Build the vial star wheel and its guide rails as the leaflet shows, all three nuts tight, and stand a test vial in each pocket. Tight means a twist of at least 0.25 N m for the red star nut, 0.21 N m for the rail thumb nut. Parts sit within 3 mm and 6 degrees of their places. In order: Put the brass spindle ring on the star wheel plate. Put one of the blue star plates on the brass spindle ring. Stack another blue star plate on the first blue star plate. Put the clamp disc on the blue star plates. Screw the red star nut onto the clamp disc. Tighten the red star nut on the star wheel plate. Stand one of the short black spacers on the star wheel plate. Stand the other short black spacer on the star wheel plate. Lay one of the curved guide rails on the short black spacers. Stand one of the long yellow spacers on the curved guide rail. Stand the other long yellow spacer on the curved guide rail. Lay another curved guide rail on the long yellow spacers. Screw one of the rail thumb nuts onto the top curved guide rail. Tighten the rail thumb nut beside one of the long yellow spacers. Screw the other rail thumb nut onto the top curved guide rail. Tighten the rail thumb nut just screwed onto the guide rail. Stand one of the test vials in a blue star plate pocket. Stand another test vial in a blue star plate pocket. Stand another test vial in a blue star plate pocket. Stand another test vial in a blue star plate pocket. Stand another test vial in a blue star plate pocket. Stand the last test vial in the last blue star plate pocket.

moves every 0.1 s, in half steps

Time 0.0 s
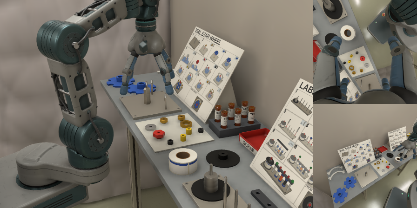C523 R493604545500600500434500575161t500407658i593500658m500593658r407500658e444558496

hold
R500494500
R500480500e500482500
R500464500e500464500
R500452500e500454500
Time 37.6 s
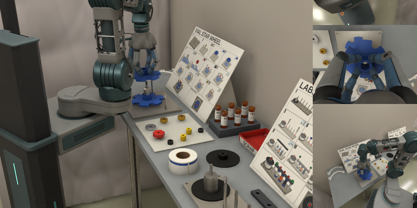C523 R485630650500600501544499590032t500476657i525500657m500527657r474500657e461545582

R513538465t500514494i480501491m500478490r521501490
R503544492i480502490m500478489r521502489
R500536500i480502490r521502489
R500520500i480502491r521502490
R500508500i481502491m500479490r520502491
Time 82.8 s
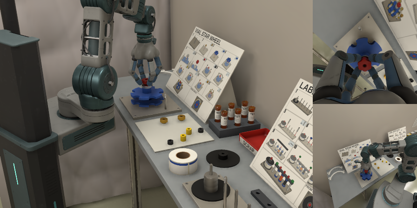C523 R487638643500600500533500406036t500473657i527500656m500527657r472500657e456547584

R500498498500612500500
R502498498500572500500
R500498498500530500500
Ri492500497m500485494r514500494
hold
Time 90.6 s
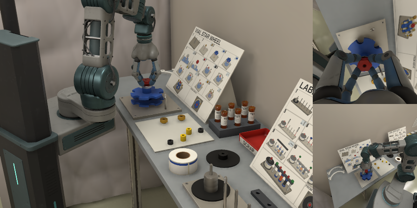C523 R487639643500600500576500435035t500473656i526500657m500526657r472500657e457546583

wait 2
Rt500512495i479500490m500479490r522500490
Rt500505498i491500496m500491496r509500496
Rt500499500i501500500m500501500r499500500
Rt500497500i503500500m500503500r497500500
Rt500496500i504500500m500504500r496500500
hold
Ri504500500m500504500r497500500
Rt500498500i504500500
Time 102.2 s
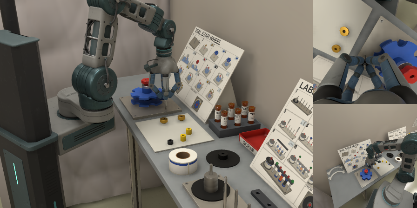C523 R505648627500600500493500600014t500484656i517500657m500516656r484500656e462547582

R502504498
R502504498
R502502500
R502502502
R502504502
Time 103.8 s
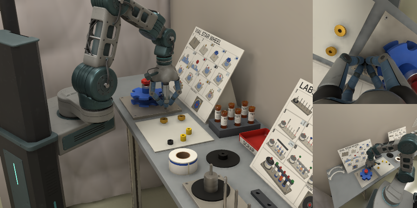C523 R506657627501600501493500600014t500483657i517500657m500516656r484500656e465549585

R500518500
hold
hold
hold
Rt500503499i495500498m500495498r505500498
Rt500501500i501500500m500499500r501500500
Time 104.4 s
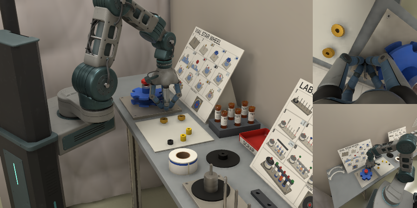C523 R506659627501600501493499600014t500483657i517500657m500516656r484500657e466549586

Rt500498500i502500500m500502500r498500500
Rt500497500i503500500m500503500r497500500
hold
hold
hold
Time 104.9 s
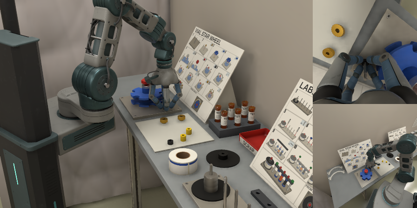C523 R506659627501600501493499600021t500480657i520500657m500520657r480500657e466549586

hold
R500498500
R500496500
R500490500
R500484500
R511480489500504500500
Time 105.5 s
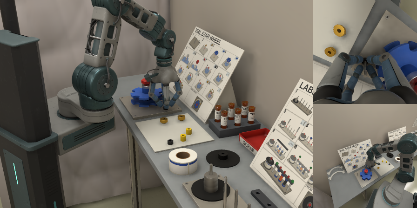C523 R506657627501600501493499600021t500480657i520500657m500520657r480500657e465549585

R529482469500512500500
R539486442500520502500t500499500i501500500m500501500r499500500
R534488418500526502500t500498500i502500500m500502500r498500500
R521492400500528500500
R503494387500528500500m500502501
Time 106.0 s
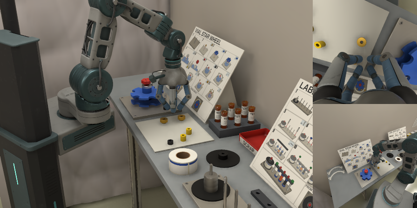C523 R513653610500600501511499599024t500478657i521500657m500521657r479500657e463548578

R493496384498526500500r499500501
R487496385498524500500i501500501
R483496385498524500500
R483496385500524500500
R487498385500524500500
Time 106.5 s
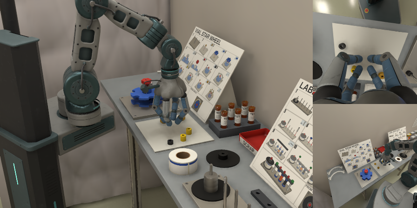C523 R510652580500600501533499594026t500478657i523500658m500523658r478500658e452546566

R491500384498522500500
R495502402498516500500
R498504436
R501506468e499508488
R501508488498502500500
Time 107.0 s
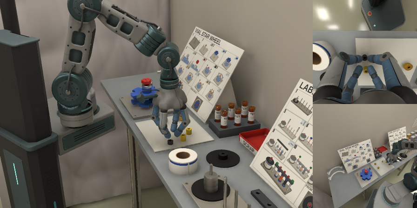C523 R509653559500600501543499590026t500478657i523500658m500523658r478500658e449547561

R500506498
hold
hold
hold
Rt500495501i505500500m500505500r495500500
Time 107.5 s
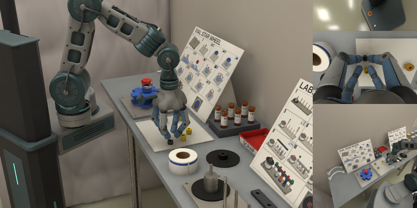C523 R509654559500600500544500590026t500478657i523500658m500523658r478500658e449547561

R498504500
R498508500
R498512502t500498500
R500512502
R500512500
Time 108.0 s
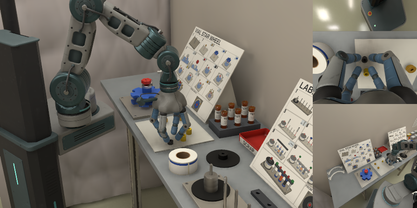C523 R508656559500600500544500590036t500473658i528500658m500527658r473500658e450548561

R500510500
R500510500
R498512500
R498512500
R500512500
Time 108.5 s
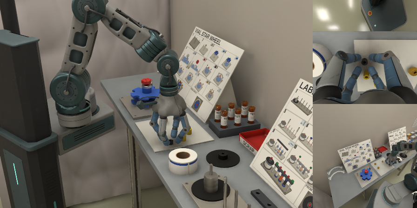C523 R508659559500600500544500590036t500473658i528500658m500527658r473500658e452548561

R500512500
R500512500
hold
hold
Rt500505500i494500500m500495500r506500500
Ri495500499r504500499
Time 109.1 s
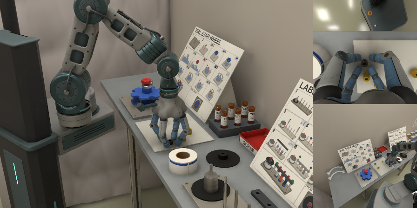C523 R508661559500600500544500590035t500473658i528500658m500527658r473500658e454549561

Rt500505498i493500497m500493497r507500497
Rt500508497i487500495m500489495r512500495
Rt500508496i486500494m500488494r513500494
R500500500m500491496r510500496
Ri493500497m500495498
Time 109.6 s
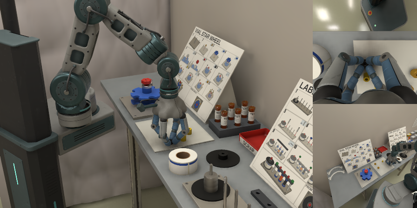C523 R508661559500600500544500590015t500482655i517500655m500516654r484500654e454549561

Rr506500498
hold
Rt500502499
R500498500m500495498
R500488500
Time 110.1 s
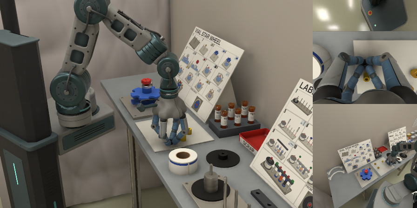C523 R508661559500600500544500590015t500482655i517500655m500516654r484500655e454549561

R498474504
R495468529500502500500
R488470559500506500500
R482472590500510500500
R480472610500514500500i494500498r507500497
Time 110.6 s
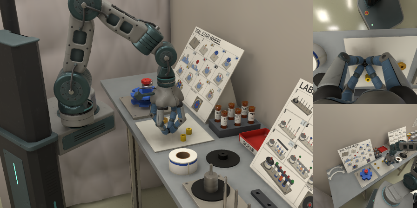C523 R506654570501600500548500588015t500482655i517500655m500516654r484500655e448546563

R483472618500516502500
R487470620502516502500
R489466618502514502500
R493462617502514502500i493500497
R497460617500516500500
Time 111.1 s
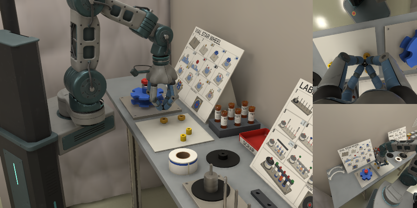C523 R503645601501600500560500580015t500482655i517500655m500516654r484500655e448545569

R499458615500516500500
R497458615502516502500
R497460615502516502500
R495464617502516500500
R493468619500516500500e538512561
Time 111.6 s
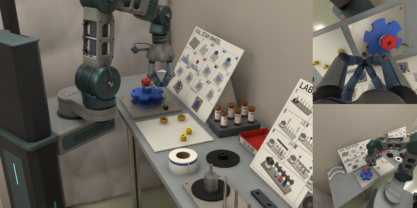C523 R502635631501600500571500570015t500482655i517500655m500516654r484500655e458545579

R487478620500518500500
R479494619502518500500r507500496
R471516613502518500500
R461536602502518500500
R463542576502514500500t500502500
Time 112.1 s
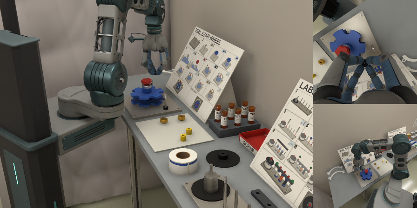C523 R496635661501600499582500558015t500482655i517500655m500516654r484500655e467549598

R472538547
R486528519
R494518505
R498510500
Ri493499496
